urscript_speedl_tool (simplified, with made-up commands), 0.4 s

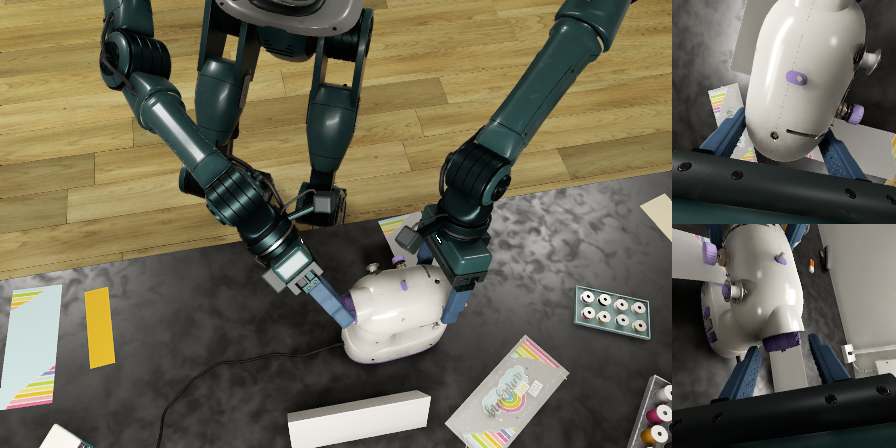R 31 736 276, 65 57 -50, 16 -75 -65, 57. L 171 750 310, -9 94 -33, -30 29 91, 80. Camera 897, 3 87 49, 100 -4 0

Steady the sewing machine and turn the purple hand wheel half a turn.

right: speedl(in_tool([0.000, -0.001, 0.000, 0.09, 0.01, 0.05]), a=5)
right: rq_move(238)
left: speedl(in_tool([0.000, 0.000, 0.000, 0.00, 0.00, 0.00]), a=5)
left: rq_move(91)
